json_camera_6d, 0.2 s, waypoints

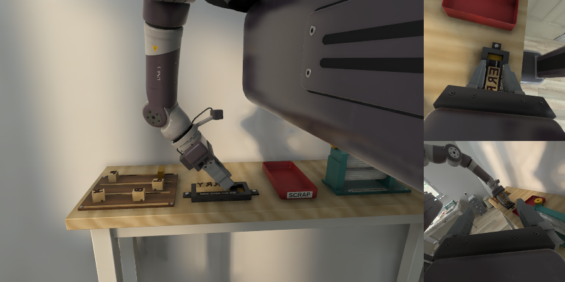R 390 -71 472, -95 -2 32, 32 5 95, 94. L 33 92 647, 65 72 25, 7 27 -96, 38. Base. Camera 1119, -1 -96 -29
{"right": {"position": [0.390, -0.071, 0.472], "rotation": [0.035, -0.998, 0.044, 0.318, 0.053, 0.947], "gripper": 0.094}, "left": {"position": [0.033, 0.092, 0.647], "rotation": [0.758, -0.640, -0.126, 0.072, 0.274, -0.959], "gripper": 0.038}, "base": [0.000, 0.000, 0.000]}

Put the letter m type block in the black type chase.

{"right": {"position": [0.390, -0.071, 0.472], "rotation": [0.035, -0.998, 0.043, 0.318, 0.052, 0.947], "gripper": 0.094}, "left": {"position": [0.025, 0.072, 0.640], "rotation": [0.758, -0.641, -0.121, 0.079, 0.274, -0.958], "gripper": 0.038}, "base": [0.001, -0.001, -0.001]}
